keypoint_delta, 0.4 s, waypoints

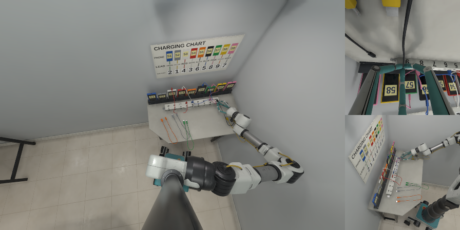R 412 1041 513, -32 57 75, -91 -41 -7, 0, tips 0 -4 200, 4 5 201, -8 4 198. Base. Camera 1078, -1 93 36, 100 1 0

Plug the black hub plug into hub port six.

R497478502510520484501518485t500512495i484489493m510495496 B500500500
